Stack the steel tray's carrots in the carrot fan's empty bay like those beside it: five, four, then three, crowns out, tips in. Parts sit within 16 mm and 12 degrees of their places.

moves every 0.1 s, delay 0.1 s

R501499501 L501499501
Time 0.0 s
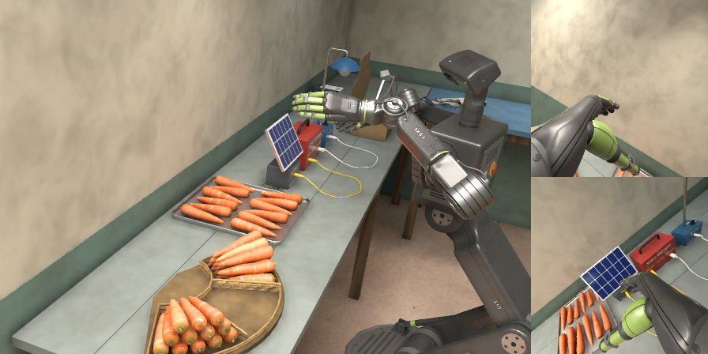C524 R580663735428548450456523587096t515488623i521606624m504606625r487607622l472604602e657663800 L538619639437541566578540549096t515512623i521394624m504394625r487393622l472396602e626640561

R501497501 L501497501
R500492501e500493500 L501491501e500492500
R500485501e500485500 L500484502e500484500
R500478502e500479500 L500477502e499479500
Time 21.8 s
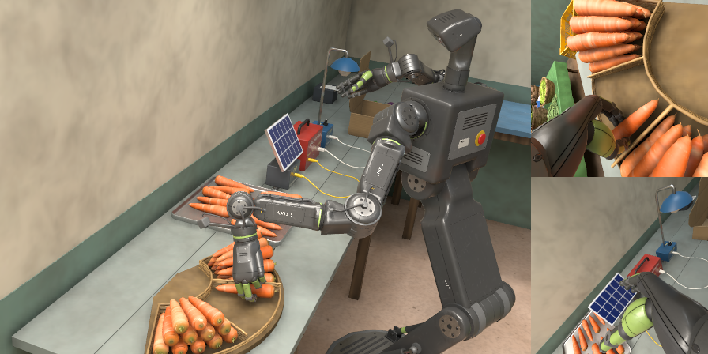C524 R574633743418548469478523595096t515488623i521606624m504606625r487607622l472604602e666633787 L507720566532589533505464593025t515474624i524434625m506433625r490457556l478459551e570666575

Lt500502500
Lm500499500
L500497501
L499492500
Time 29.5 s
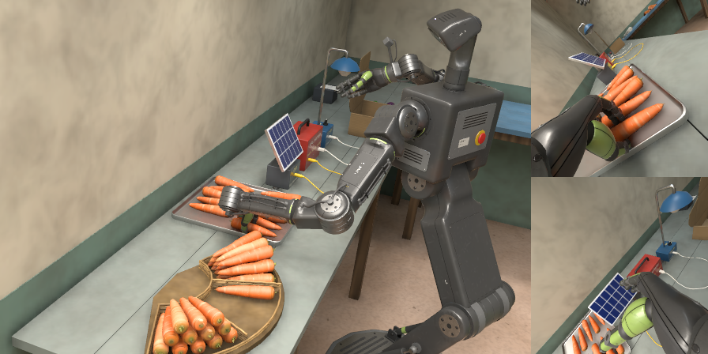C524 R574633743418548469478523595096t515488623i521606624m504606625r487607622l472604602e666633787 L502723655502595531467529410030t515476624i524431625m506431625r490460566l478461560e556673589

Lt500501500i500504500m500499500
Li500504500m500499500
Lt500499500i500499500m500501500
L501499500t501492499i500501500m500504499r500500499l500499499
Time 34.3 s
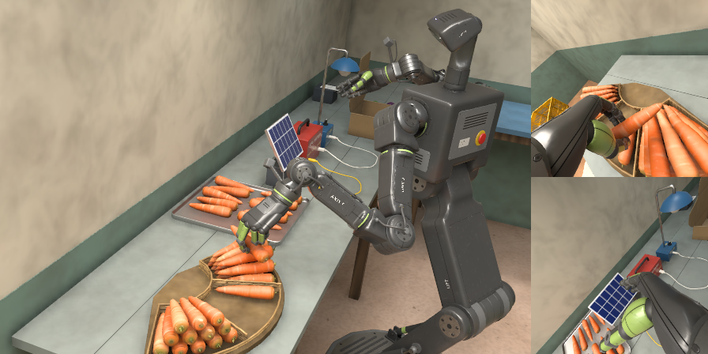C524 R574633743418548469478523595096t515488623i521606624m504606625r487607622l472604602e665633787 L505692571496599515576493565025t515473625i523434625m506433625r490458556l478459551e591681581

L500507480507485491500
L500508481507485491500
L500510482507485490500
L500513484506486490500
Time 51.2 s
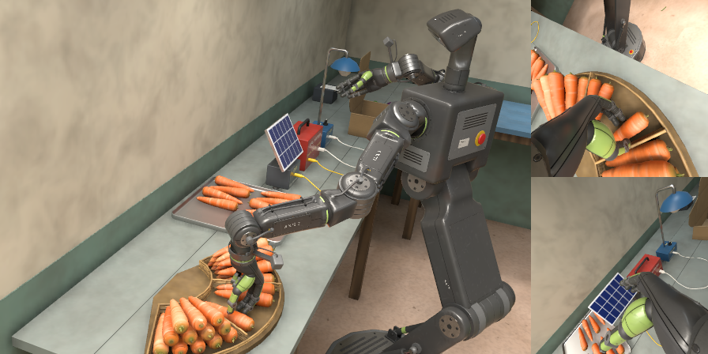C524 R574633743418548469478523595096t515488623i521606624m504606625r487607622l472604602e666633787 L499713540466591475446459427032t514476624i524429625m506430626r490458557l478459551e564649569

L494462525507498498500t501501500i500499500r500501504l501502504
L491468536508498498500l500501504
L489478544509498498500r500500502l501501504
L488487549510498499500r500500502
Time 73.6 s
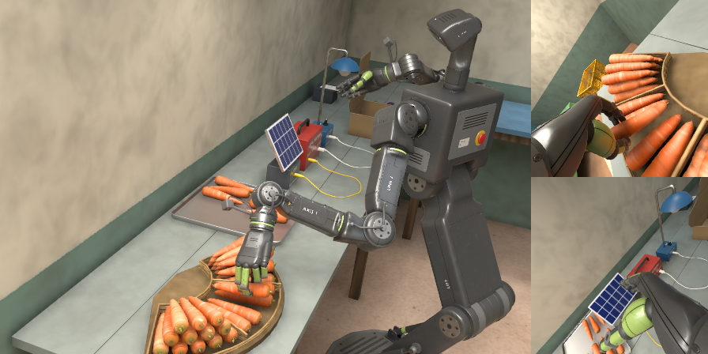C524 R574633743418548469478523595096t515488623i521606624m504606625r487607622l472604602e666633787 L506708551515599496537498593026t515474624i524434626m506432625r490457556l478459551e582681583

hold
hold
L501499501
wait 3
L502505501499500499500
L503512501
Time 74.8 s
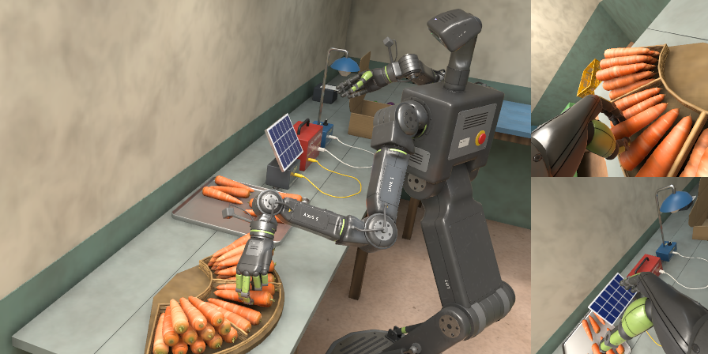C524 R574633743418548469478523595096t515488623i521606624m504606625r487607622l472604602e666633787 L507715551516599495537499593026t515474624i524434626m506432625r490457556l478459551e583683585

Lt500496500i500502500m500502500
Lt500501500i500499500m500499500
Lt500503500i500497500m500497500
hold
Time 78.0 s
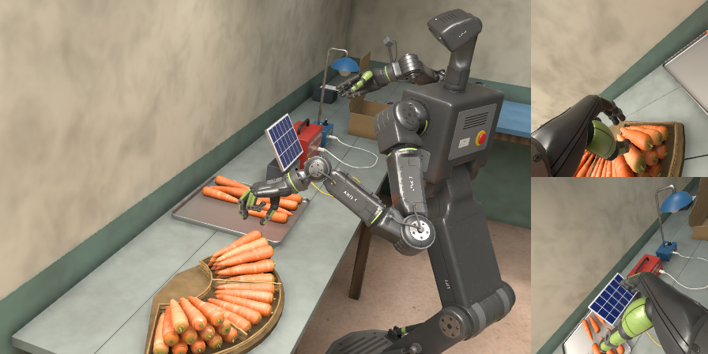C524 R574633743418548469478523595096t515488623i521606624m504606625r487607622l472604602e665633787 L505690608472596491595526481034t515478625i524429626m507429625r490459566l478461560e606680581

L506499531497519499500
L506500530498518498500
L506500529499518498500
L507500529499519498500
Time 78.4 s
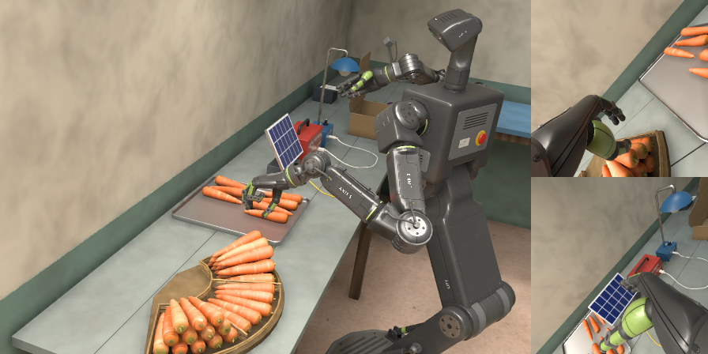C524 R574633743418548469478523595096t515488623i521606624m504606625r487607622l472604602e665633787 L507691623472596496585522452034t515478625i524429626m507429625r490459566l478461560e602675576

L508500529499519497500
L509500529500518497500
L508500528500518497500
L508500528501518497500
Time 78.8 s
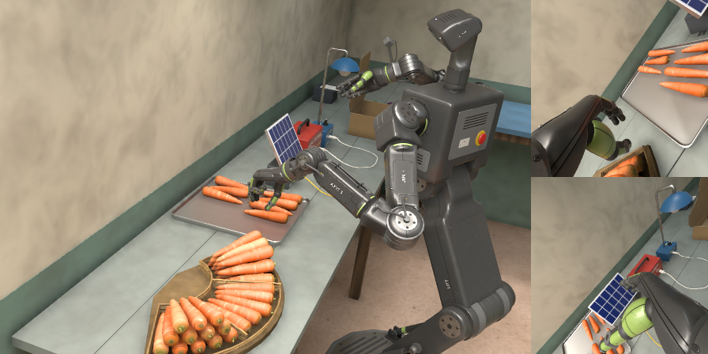C524 R574633743418548469478523595096t515488623i521606624m504606625r487607622l472604602e665633787 L511691636476597502569518430034t515478625i524429626m507429625r490459566l478461560e594671573

L508500528501519496500
L509501528502519496500
L508500527502518497500
L508500527503518498500
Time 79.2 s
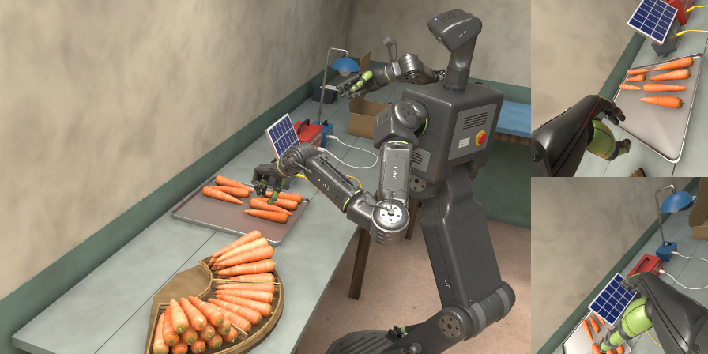C524 R574633743418548469478523595096t515488623i521606624m504606625r487607622l472604602e665633787 L514692648483598510548517414034t515478625i524429626m507429625r490459566l478461560e584667571

L509501527503518498500
L509502527503518498500
L508504527503518499500
L508506527503519499500
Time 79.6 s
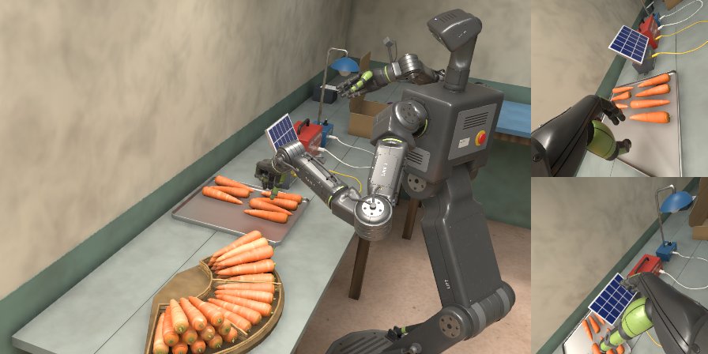C524 R574633743418548469478523595096t515488623i521606624m504606625r487607622l472604602e665633787 L516693658488598517527519406034t515478625i524429626m507429625r490459566l478461560e577666572

L508510526503519500500
L508513523504518501500
L507517520504518502500
L506521516504518502500
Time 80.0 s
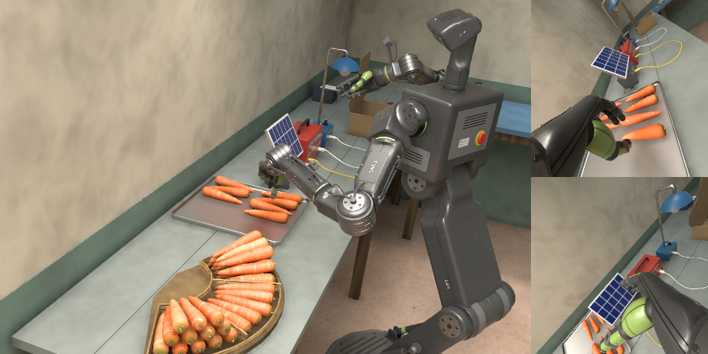C524 R574633743418548469478523595096t515488623i521606624m504606625r487607622l472604602e665633787 L519699670493597525497524403034t515478625i524429626m507429625r490459566l478461560e565666577

L505522511503516503500
L503521507503515503500
L502518503502512503500
L502513501501509503500
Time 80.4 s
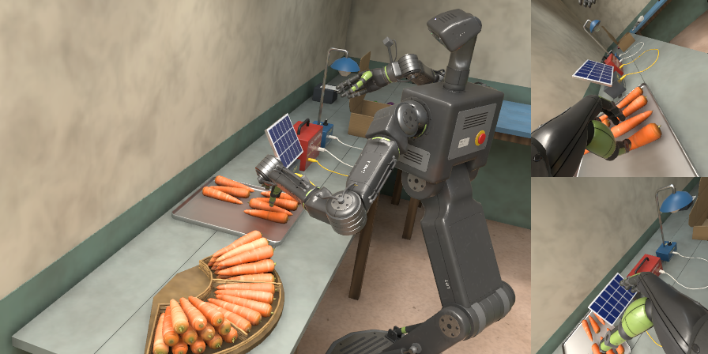C524 R574633743418548469478523595096t515488623i521606624m504606625r487607622l472604602e665633787 L520709674495595530475528407034t515478625i524429626m507429625r490459566l478461560e561669581

L502507500
hold
hold
hold
L501510500500501500500
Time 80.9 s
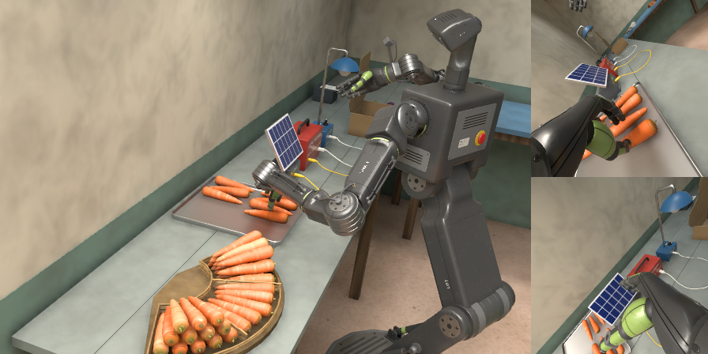C524 R574633743418548469478523595096t515488623i521606624m504606625r487607622l472604602e665633787 L520711674495595530471527408034t515478625i524429626m507429625r490459566l478461560e561669582

L502521501
L502523502500501501500
L501520502
L501517502
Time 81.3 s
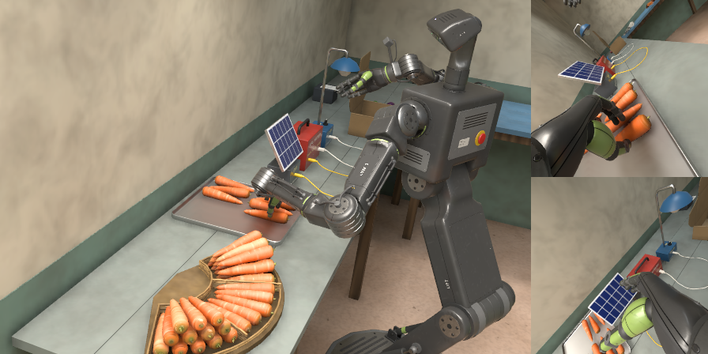C524 R574633743418548469478523595096t515488623i521606624m504606625r487607622l472604602e665633787 L520719675495595530469527409034t515478625i524429626m507429625r490459566l478461560e562673585

L501514502
L501507501
hold
Lt500495500i500507499m500505500
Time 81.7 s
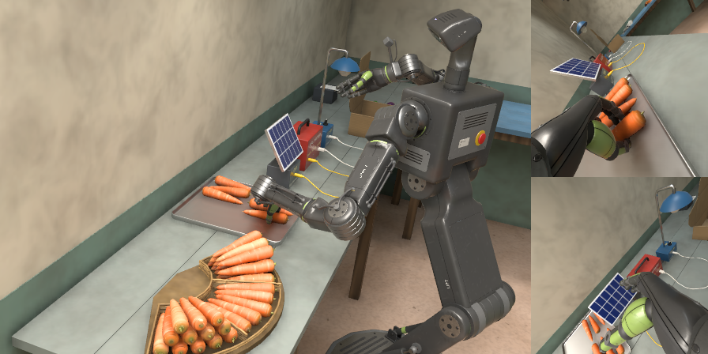C524 R574633743418548469478523595096t515488623i521606624m504606625r487607622l472604602e665633787 L520723676495595530469527409033t515477624i524429626m507429625r490459566l478461560e562675586

hold
Li500506500m500505500
Lt501501500i499500500m500505500
Lt501496499i499503499m500501499
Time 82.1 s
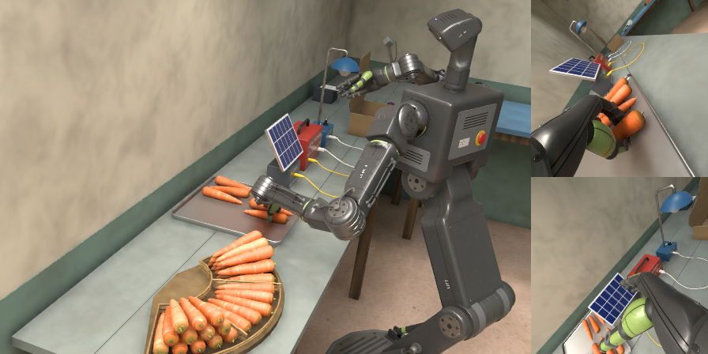C524 R574633743418548469478523595096t515488623i521606624m504606625r487607622l472604602e665633787 L520724676495595530469527409027t514475625i524432626m507433625r490459566l478461560e562675586

Lt501491498i499505498m500503498r500500498l501500498
Lt502485497i499508498m499505498r500500497
Lt502484496i499508498m499506498l501500497
L502493500r500500497l501500497e497495497
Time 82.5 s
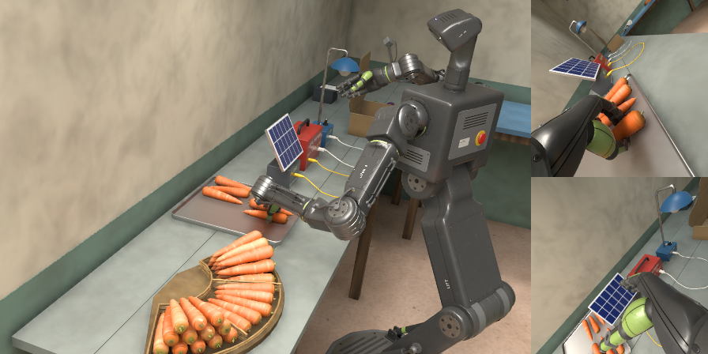C524 R574633743418548469478523595096t515488623i521606624m504606625r487607622l472604602e665633787 L520724676495595530469527409025t514473624i524432625m506434625r490459564l479461558e562675586

L501480500t502486496r500500497
L498464498499500501500m500506498l500500498
L496454493497500502500r500500497l500500498
L491453485495499503500
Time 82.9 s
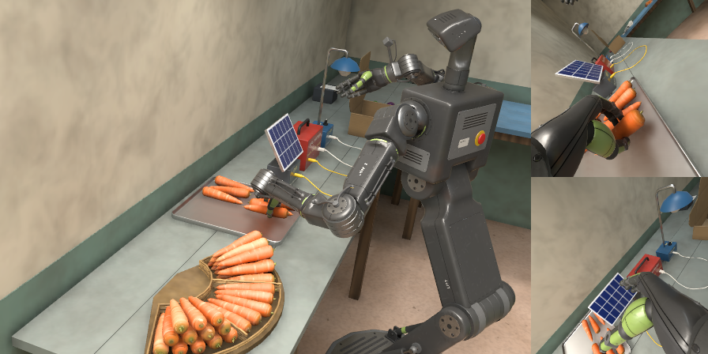C524 R574633743418548469478523595096t515488623i521606624m504606625r487607622l472604602e665633787 L519714675494596528469525408025t515473624i524432625m506434625r491460561l479461555e559668582

L484459476495499503500t501486497r500500497l500499498
L478469467496499504500
L474480461496499505500
L472489459496499506500r499499499l500499498
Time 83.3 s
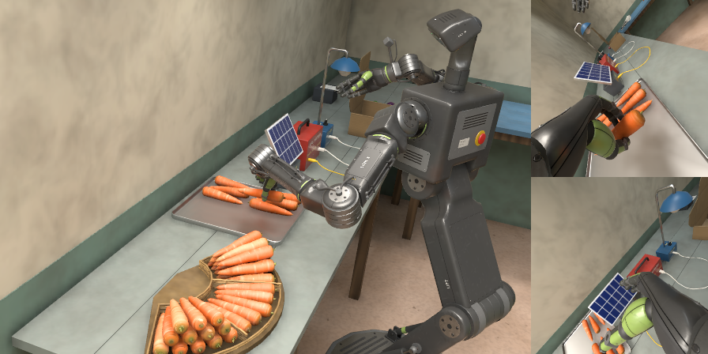C524 R574633743418548469478523595096t515488623i521606624m504606625r487607622l472604602e665633787 L512698663488597522469518407025t514473624i524432625m506434625r491460558l479460553e559662578

L471494458497499507500
L470496457497499507500e504495495
L470497456497499506500r500499499l500499499e501493496
L470497456497499506500e498494498
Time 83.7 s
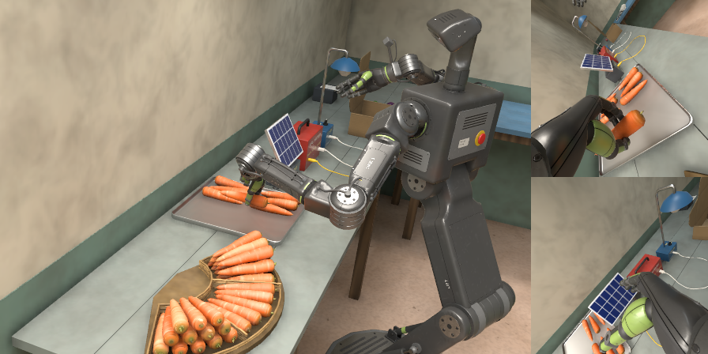C524 R574633743418548469478523595096t515488623i521606624m504606625r487607622l472604602e666633787 L500696647480596518469511405025t514473624i524432625m506434625r490459557l478459551e561661576

L471497457497499506500e496495499
L471497457497499505500r500499499e493493500
L472497457497499504500e490490501
L475497455496499503500
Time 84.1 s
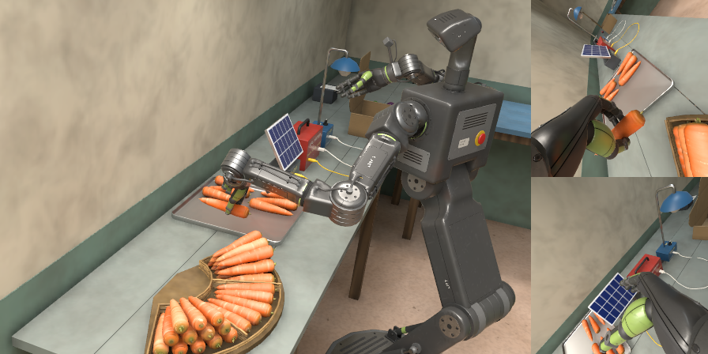C524 R574633743418548469478523595096t515488623i521606624m504606625r487607622l472604602e666633787 L487696627472595514470505405025t514473624i524432625m506434625r490458556l478458551e560659576

L481497452496500501500
L490498450495500499500
L499499448495499498500
L510500449494499497500
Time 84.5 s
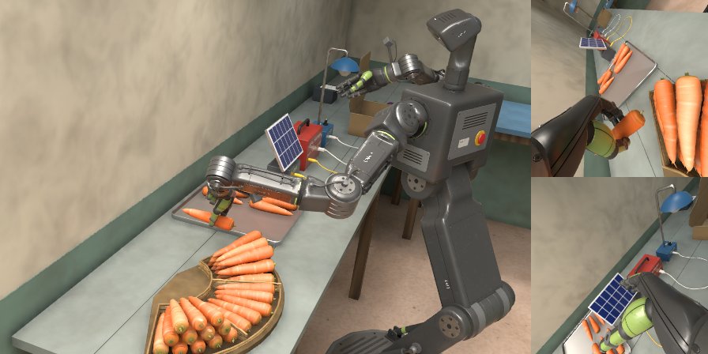C524 R574633743418548469478523595096t515488623i521606624m504606625r487607622l472604602e666633787 L479695604471595508471499404025t514473624i524432625m506434625r490457556l478458550e556653576

L520501451493499496500e509492490
L526501453493499494500
L529501454493499494500
L529502457493499494500
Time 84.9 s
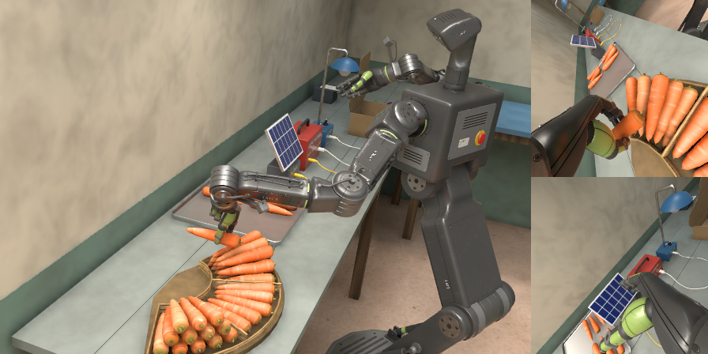C524 R574633743418548469478523595096t515488623i521606624m504606625r487607622l472604602e666633787 L486696585477597501472494404025t514473624i524432625m506434625r490457556l478458550e559651572

L530503456493499494500t500486496
L529505459494499494500
L526507463495499495500e511494493
L521509471495499497500e509496494
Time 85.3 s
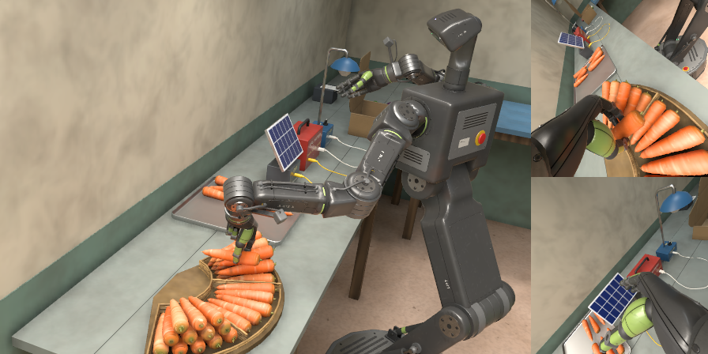C524 R574633743418548469478523595096t515488623i521606624m504606625r487607622l472604602e666633787 L500699564486599491472488405025t514473624i524432625m506434625r490457556l478458550e567649568

L514512481e507499497
L508510490498500500500
L504505496
L501500500499500500500
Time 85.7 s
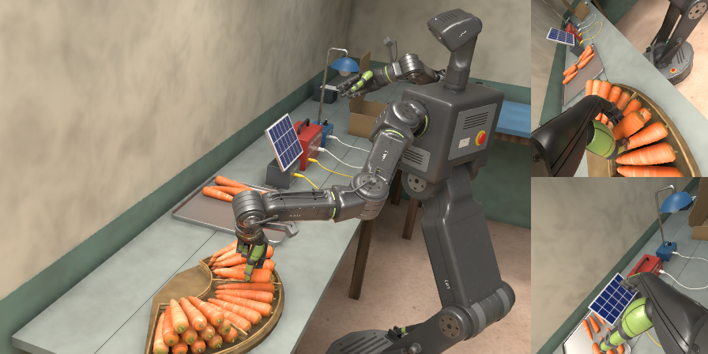C524 R574633743418548469478523595096t515488623i521606624m504606625r487607622l472604602e666633787 L506703557488598487473484405025t514473624i524432625m506434625r490457556l478458550e569649567

hold
hold
hold
L501506500504499499500
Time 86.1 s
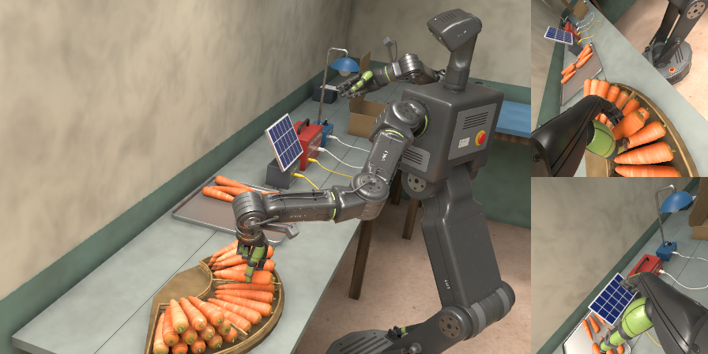C524 R574633743418548469478523595096t515488623i521606624m504606625r487607622l472604602e666633787 L506704557488598487473484405025t513473624i524432625m506434625r490457556l478458550e569649567

L502515499507498497500
L502518499506498498500
L501516500503499499500
L501513500
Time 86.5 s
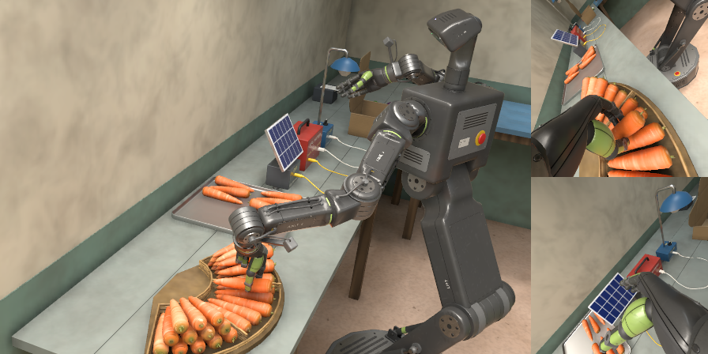C524 R574633743418548469478523595096t515488623i521606624m504606625r487607622l472604602e666633787 L506711556491599494474492404025t513473624i524432625m506434625r490457556l478458550e565651570

L501510500t501490498i499506499m500504499
L502505500t500497500i500502500m500502500
L501501501t500501500i500499500m500499500
Lt500502500i500497500m500497500
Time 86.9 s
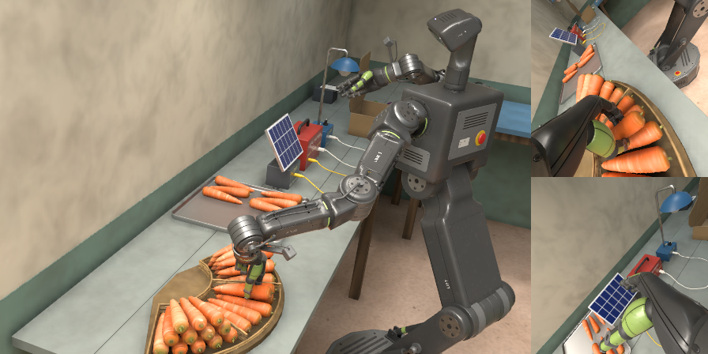C524 R575633743418548469478523595096t515488623i521606624m504606625r487607622l472604602e666633787 L506714556491599494474492404026t513475625i524433626m506434625r490457556l478458550e564652571

hold
hold
L501498501
L501492501i500496501
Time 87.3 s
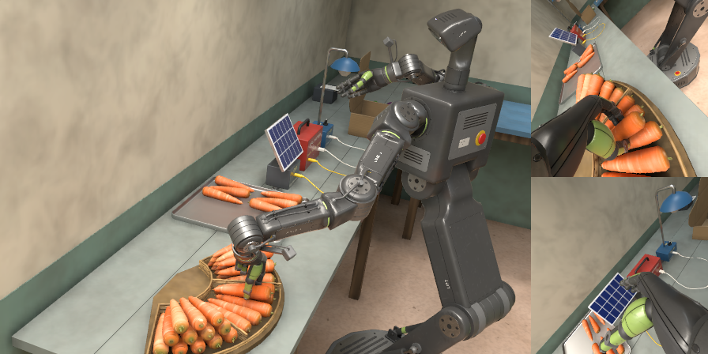C524 R574633743418548469478523595096t515488623i521606624m504606625r487607622l472604602e666633787 L506714556492599494474492404030t513477625i524432625m506431625r490457556l478458550e564652571

L501485501
L500476504501500500500i500499500
L497471509t501502500m500498500r500500503l500502504
L489471521503501502500r500501503l500501503
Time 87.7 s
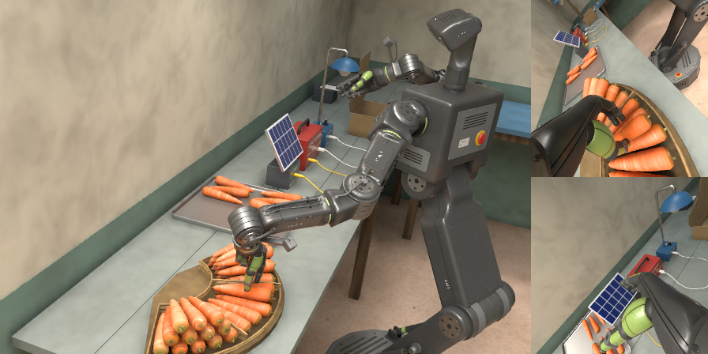C524 R574633743418548469478523595096t515488623i521606624m504606625r487607622l472604602e666633787 L505705558491600495474493404032t513476624i524429626m506430625r490457556l478459551e565650569

L481475534505502503500t501501500r500502507l501502506
L475482542506502504500t501500500r500501504l501501503e488500506
L474489545507501504500r500500504l500500502
L474494546507501504500r500500502l500500502
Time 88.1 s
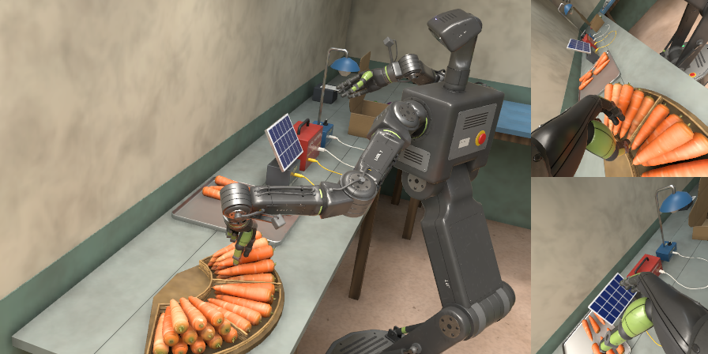C524 R574633743418548469478523595096t515488623i521606624m504606625r487607622l472604602e666633787 L495698574486599504472500404034t515478624i524429626m506429625r490459562l478460556e561650571

L473496546508502505500r500500502
L474497546508502505500r500500502
L474497546507501505500r500500502l500500502e481501513
L474497546507501504500
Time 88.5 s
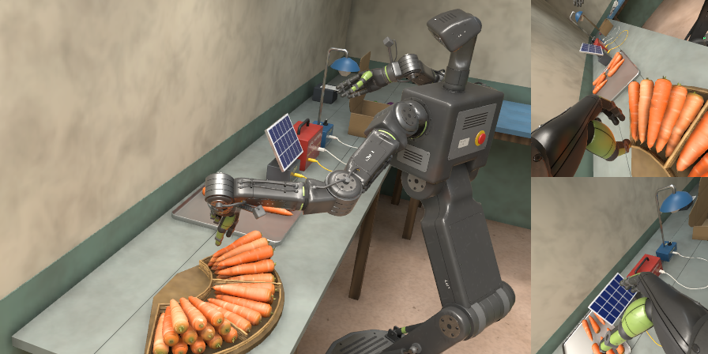C524 R574633743418548469478523595096t515488623i521606624m504606625r487607622l472604602e666633787 L484697592481597513470507405034t515478624i524429626m506429625r490459565l478461558e555652575

L474496546507502503500r500501501l501500501
L474497546506502502500
L475497547505501502500
L479497548505501501500
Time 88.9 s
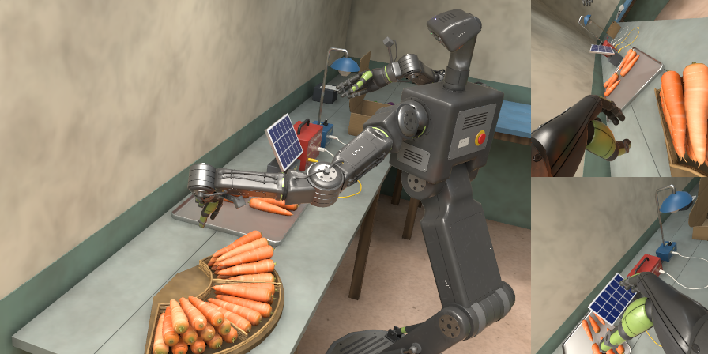C524 R574633743418548469478523595096t515488623i521606624m504606625r487607622l472604602e666633787 L471696612478595522467514407034t515478624i524429626m506429625r490460566l479461559e545651583

L484498550504502499500e479495524
L490498552503502498500e481499524
L495499553503502498500
L501500554502502497500
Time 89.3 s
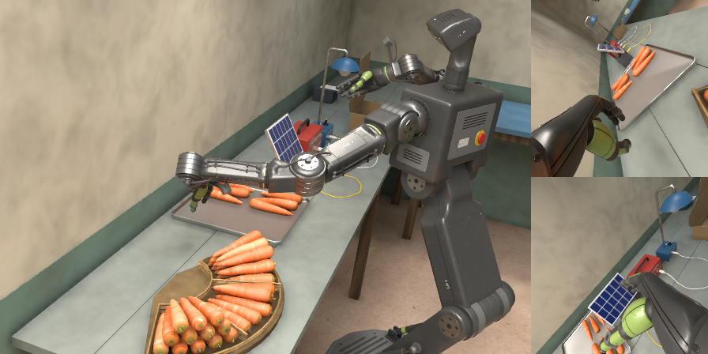C524 R574633743418548469478523595096t515488623i521606624m504606625r487607622l472604602e666633787 L464695634480594527465519408034t515478624i524429626m506429625r490460566l479461559e536649592

L506501554501502496500
L510501553501501496500
L512501553501501496500
L513501553501502495500
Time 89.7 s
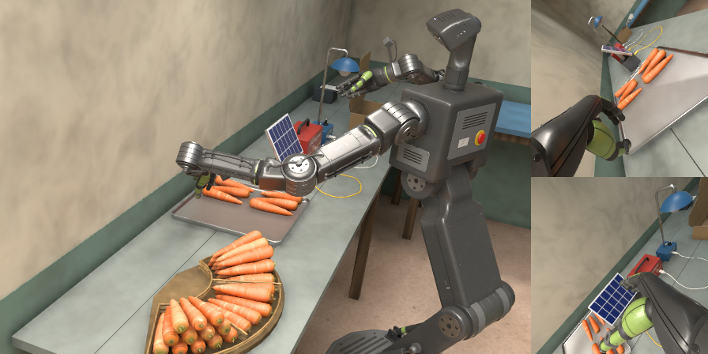C524 R574633743418548469478523595096t515488623i521606624m504606625r487607622l472604602e666633787 L466696657487595529464523410034t515478624i524429626m506429625r490460566l479461559e532655602

L512501553501502496500
L512501553501502497500
L513502553502502497500
L513506552
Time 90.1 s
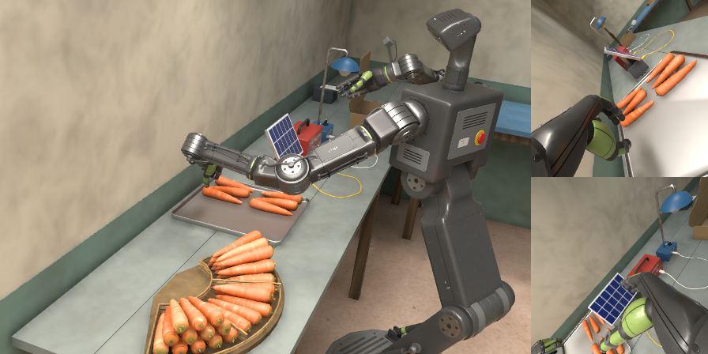C524 R574633743418548469478523595096t515488623i521606624m504606625r487607622l472604602e666633787 L471697683495595531463527411034t515478624i524429626m506429625r490460566l479461559e529661617

L512511549502501499500
L511518541503501499500
L508524531504501499500
L505526518503501500500
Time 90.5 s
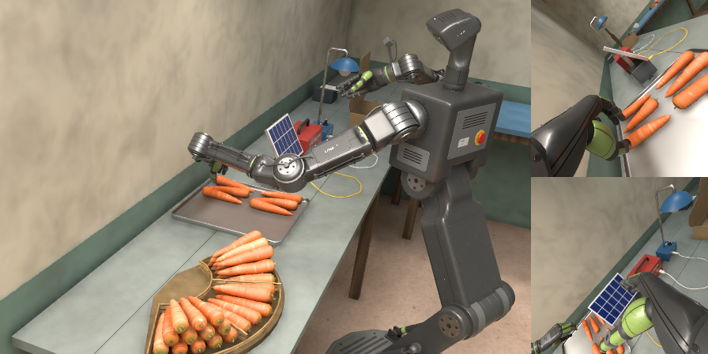C524 R574633743418548469478523595096t515488623i521606624m504606625r487607622l472604602e665633787 L475705702497594534462531413034t515478624i524429626m506429625r490460566l479461559e529666630

L503522508
L503513501
L502503499501500500500
hold
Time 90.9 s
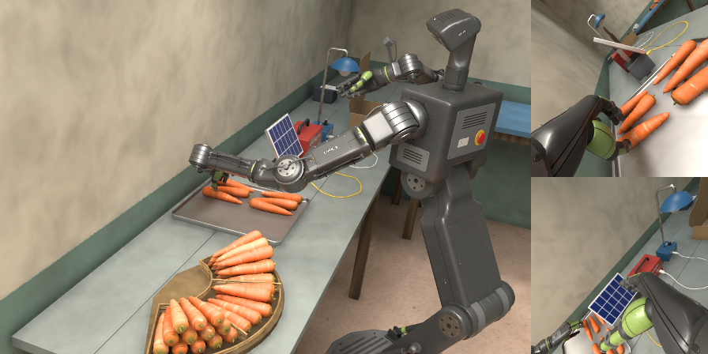C524 R574633743418548469478523595096t515488623i521606624m504606625r487607622l472604602e665633787 L475712704497593536461532414034t515478624i524429626m506429625r490460566l479461559e530668633

hold
L502499500
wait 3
L502498499
hold
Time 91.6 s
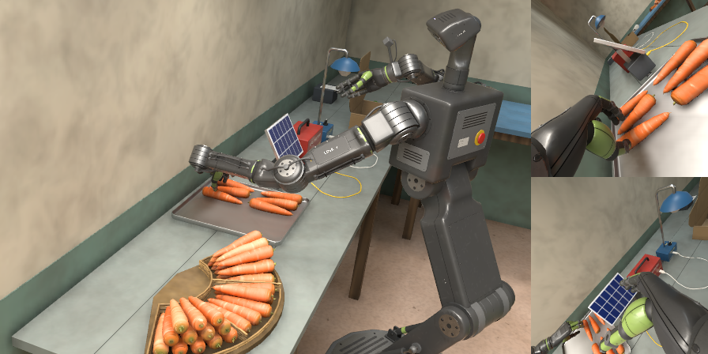C524 R574633743418548469478523595096t515488623i521606624m504606625r487607622l472604602e665633787 L475712704497593536461533414034t515478624i524429626m506429625r490460566l479461559e530668633

L501497499
hold
hold
hold
L501508503
